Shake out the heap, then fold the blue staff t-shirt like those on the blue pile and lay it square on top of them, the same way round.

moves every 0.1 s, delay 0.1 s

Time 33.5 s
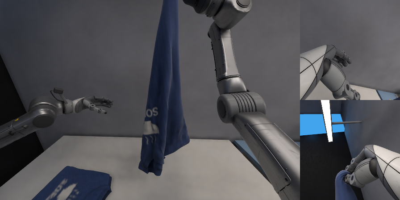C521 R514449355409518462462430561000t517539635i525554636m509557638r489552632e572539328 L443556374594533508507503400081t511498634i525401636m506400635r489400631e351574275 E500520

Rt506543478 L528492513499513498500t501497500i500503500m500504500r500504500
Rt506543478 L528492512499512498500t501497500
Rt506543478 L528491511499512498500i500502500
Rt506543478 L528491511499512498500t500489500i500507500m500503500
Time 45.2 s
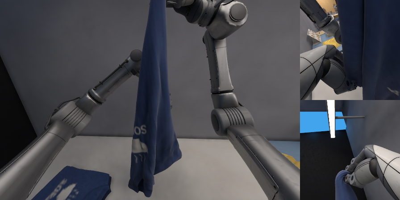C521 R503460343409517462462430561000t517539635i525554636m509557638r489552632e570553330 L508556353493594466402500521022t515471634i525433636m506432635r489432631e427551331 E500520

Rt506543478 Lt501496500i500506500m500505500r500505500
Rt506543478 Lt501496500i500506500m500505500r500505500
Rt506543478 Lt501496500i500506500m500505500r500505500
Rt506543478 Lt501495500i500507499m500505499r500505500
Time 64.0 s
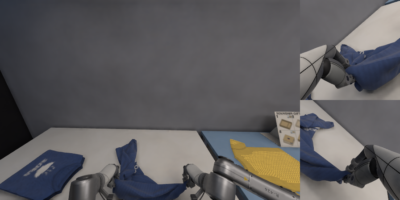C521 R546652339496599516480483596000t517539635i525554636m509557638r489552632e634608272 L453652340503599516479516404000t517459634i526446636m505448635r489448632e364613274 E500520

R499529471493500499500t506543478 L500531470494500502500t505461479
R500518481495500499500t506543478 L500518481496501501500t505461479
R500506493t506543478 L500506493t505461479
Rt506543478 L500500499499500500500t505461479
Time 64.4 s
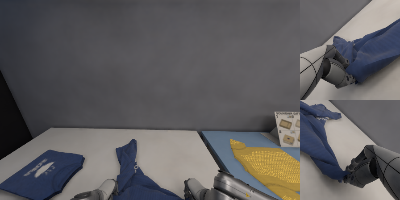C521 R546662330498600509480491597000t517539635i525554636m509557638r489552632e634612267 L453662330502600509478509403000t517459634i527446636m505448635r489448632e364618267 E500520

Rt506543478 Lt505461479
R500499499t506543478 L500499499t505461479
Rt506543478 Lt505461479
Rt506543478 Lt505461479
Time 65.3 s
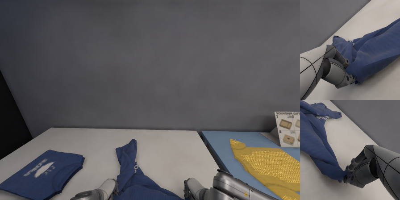C521 R546663330498600508480491598000t517539635i525554636m509557638r489552632e633613267 L453663330502600509479509403000t517459634i527446636m505448635r489448632e364618267 E500520

Rt506543478 Lt505461479
Rt506543478 Lt505461479
Rt506543478 Lt505461479 E500504
Rt506543478 Lt505461479 E500522
Rt506543478 Lt505461479 E500551
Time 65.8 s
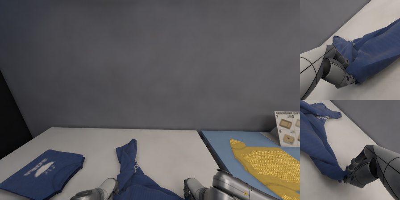C522 R546663330498600509480491598000t517539635i525554636m509557638r489552632e633612267 L453663331502600509479509403000t517459634i527446636m505448635r489448632e364618268 E500520

Rt506543478 Lt505461479 E500580
Rt506543478 Lt505461479 E500595
Rt506543478 Lt505461479 E500589
Rt506543478 Lt505461479 E500563
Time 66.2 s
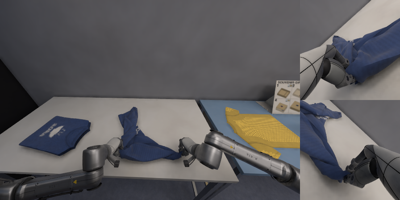C540 R546656331498600509480491598000t517539635i525554636m509557638r489552632e633605267 L453656331502600509478509403000t517459634i527446636m505448635r489448632e364611269 E500538

Rt506543478 Lt505461479
Rt506543478 Lt505461479
Rt506543478 Lt505461479
Rt506543478 Lt505461479
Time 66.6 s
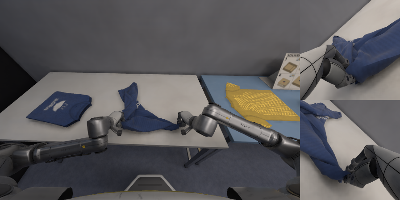C549 R546653332498600509480491598000t517539635i525554636m509557638r489552632e633602268 L453652333502600509478509403000t517459634i527446636m505448635r489448632e364607270 E500548

Rt506543478 Lt505461479
Rt506543478 Lt505461479
R500500499t506543478 Lt505461480
Rt504532486i496486494m497491494r499506501 Lt503471487i495515493m501503497r499494501
Rt499503497i500510501m499511498r499522502 L499499499t498500498i500490501m502483501r499477502
R501499499t496479499i501531500m499528498r500532501 Lt496524500i500469501m501471501r500466501
Rt495470499i501530500m500532499r500533499 Lt495532500i497467499m500468500r501474500
Rt495470499i499522498m499524499r501519498 Lt495530500i498477498r501488498
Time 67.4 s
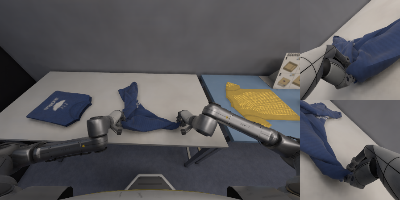C549 R546653332498600509480491598010t517539634i525564637m507567636r488571633e633602268 L453652333502600509478509403010t517461633i528436637m507434636r488428633e364607270 E500548

Rt498487499i499512498m499510499r500508498 Lt498513499i497489498m500489499r500492498
R500499499501500500500i500505500m500502500 Lt500503500i499496500
Ri501503500
hold
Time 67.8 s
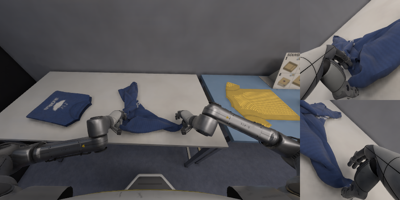C549 R546653332498600509480491598062t512511633i524589635m506590635r489590631e634602268 L453652333502600509478509403062t512489634i525411635m506411635r489412631e364607270 E500548

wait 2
L499500499
R501500499
L499499499
R501499499 L499499499
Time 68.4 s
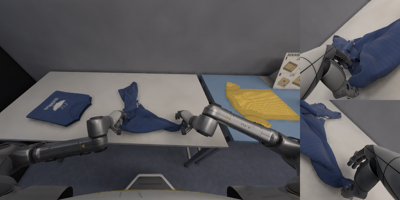C549 R547653332498600509480490598062t512512634i525589635m507590635r489590631e634602268 L453652333502600509478509403062t512488634i525410636m506411635r489410631e364607270 E500548

hold
R501499499 L499500499
R501499499 L498499499
R505495499 L495494499
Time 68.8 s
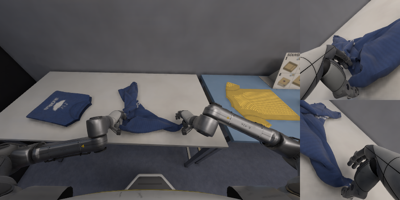C549 R547653332498600509480490598062t512512634i525589635m507590635r489590631e634601268 L452652333502600509478509403062t512488634i525410636m506411635r489410631e364607270 E500548

R509489499 L491489499
R512486499 L488486499
R512485499 L488486499
R512486500 L488485499
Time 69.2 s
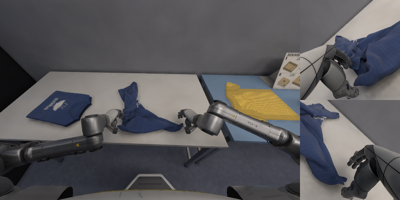C549 R551648332498600509480490598062t512512634i525589635m507590635r489590631e637597267 L448648333502600509478509403062t512488634i525410636m506411635r489410631e361603269 E500548

R511486500 L487485500
R499481504499500500500 L483482509
R483476509498499500500 L477479520499499500500
R474474513498499499500 L473476527498499500500
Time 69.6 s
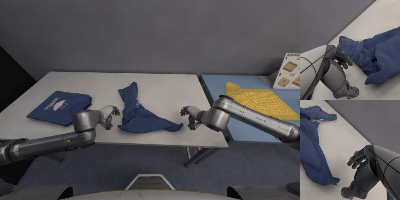C549 R552641334498600509480491598062t512512634i525589635m507590635r489590631e639591268 L442641336502600509478509403062t512488634i525410636m506411635r489410631e356595268 E500548

R471474514498499499500 L472475528498499500500e488459509
R472473513498499499500 L473474527498499501500
R473472512498499499500 L473474527
R473472512 L473474527499499500500
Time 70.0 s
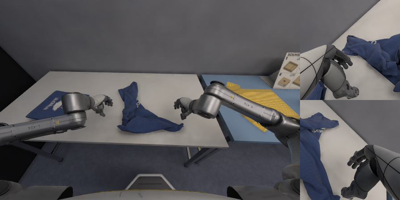C550 R541630339499600505478495597062t512512634i525589635m507590635r489590631e632592283 L431631347501600505480505402062t512488634i525410636m506411635r489410631e351579270 E500548

R472473513499499500500 L473475527498499500500
R472473513498498500500e471497534 L473475527
R473473513498498500500 L474475527499499500500
R473473513498499499500 L474474527499499501500
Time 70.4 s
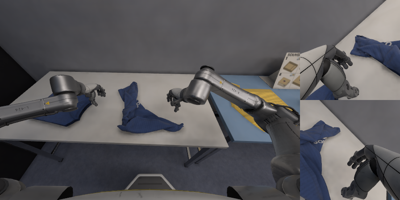C550 R529619345499600503476497597062t512512634i525589635m507590635r489590631e620590298 L419621359501600502480502402062t512488634i525410636m506411635r489410631e349566272 E500548

R474474512498499499500 L474474526498499501500
R482482508 L482482518
R493492502
hold
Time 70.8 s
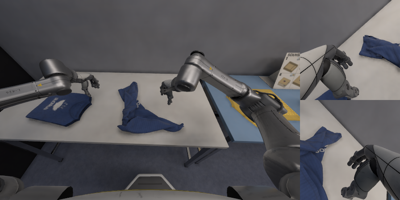C550 R521611350501600500475500597062t512512634i525589635m507590635r489590631e610586310 L411613368500600499481499402062t512488634i525410636m506411635r489410631e349558274 E500548

R502499498
hold
hold
hold
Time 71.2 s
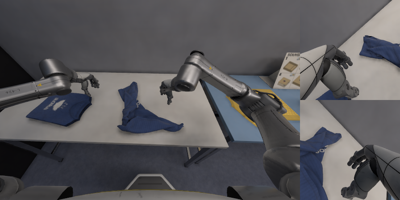C550 R520610350500600500475500597062t512512634i525589635m507590635r489590631e609586311 L410613368500600500482500402062t512488634i525410636m506411635r489410631e349558274 E500548

R501500500 L501500500
hold
hold
hold
R509506495 L514504493500503500500t501496500i500503500m500503500r500503500
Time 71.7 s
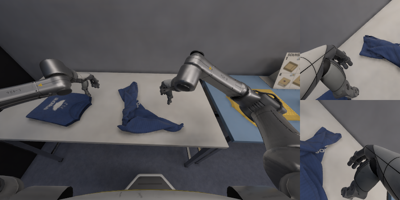C550 R520611350500600500475500597062t512512634i525589635m507590635r489590631e609586310 L411613369500600500482500402062t512488634i525410636m506411635r489410631e349559274 E500548

R516513492 L527509487500507500500t501494500i500505500m500505500r500505500
R520517490e519510480 L534511484500509500500r500505500
R520517490e518510479 L533511484500509500500t500499500i500501500m501500500r500504500
R520517490e519509478 L532512484500508500500t500491499i499505499m500502499
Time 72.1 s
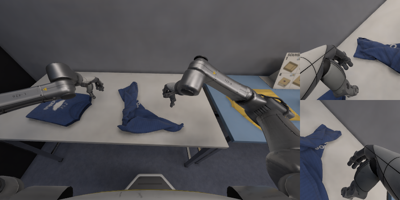C550 R525615347500600500475500597062t512512634i525589635m507590635r489590631e614588305 L419616365500600500474500404053t513483634i525414636m506415635r489414631e350562276 E500548

R519517491 L531512484500508500500t500499500i500502500m500501500
R519517491 L532512484500509500500t500497500i500503500
R519517491 L532511485500509500500t500503500i500499500m500501500
R520517491 L532511485500508499500m500501500
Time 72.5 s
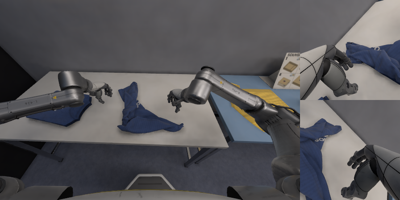C550 R532622344500600500475500597062t512512634i525589635m507590635r489590631e622591296 L431621359500600500464500407047t514479634i525417635m507416635r489416631e353569279 E500548

R520516491 L532512485500508499500
R519516490 L532512484500509500500e511516513
R518517491 L531511485500509500500e512515514
R519517491 L531511485500508500500e513516514
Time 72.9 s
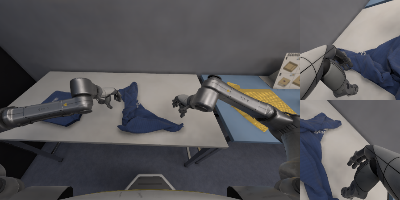C550 R541630340500600500475500597062t512512634i525589635m507590635r489590631e629591286 L446627352500600500451500413049t513482634i525417635m507417635r489416631e356576284 E500548

R518515491 L530511485500508500500e513518512
R511509494 L519506490i500501500
hold
R499500499
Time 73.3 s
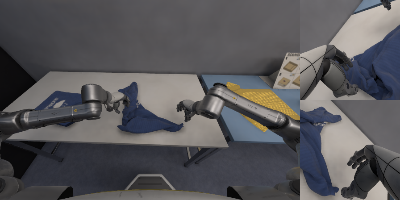C549 R548637337500600500475500597062t512512634i525589635m507590635r489590631e634591278 L457631347499600500442500419049t513482634i525417635m507417635r489416631e361583288 E500548

hold
hold
hold
hold
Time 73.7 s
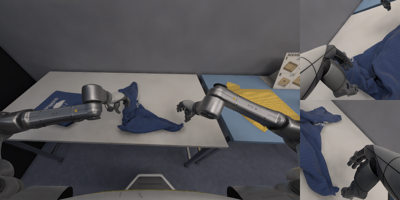C550 R548637337500600500475500597062t512512634i525589635m507590635r489590631e635591278 L457631347500600500442500418048t513482634i525417635m507417635r489416631e361583288 E500548

R500498498
hold
hold
hold
R500503497t501504501i500496501m500496500r500496500 L497504492500494500500t500501500i500499500m500499500r500499500
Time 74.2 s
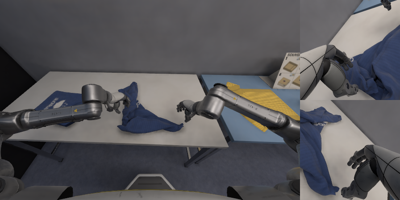C550 R548636337500600500475500597062t512512634i525589635m507590635r489590631e635591278 L457631347500600500442500418048t513482634i525417635m507417635r489416631e361583288 E500548

R501506495500501501500t500505500i500497500m500499499 L495509486500487500500
R501507493500502501500t501517498i499491499m500495499 L494511483500483500500
R501506493500502500500t500502500i500498500m500498500 L494510483500483500500
R501507494500502500500t500507499i500495500m500496500 L494510483500483500500
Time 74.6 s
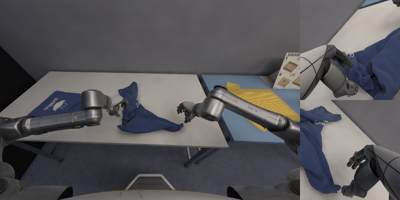C550 R548638336499600500476500597055t513516634i525586635m507588635r489587631e635592276 L455634343500600500452500412050t513482634i525417635m507416635r489415631e361588285 E500548

R501508494500502500500t499493501i500503501m500500501 L493511484500483500500
R501508494500502500500i500502500 L494512484500483500500
R501507494500502500500m500501500 L494512483500483501500
R501507494500502500500 L494511483499483501500
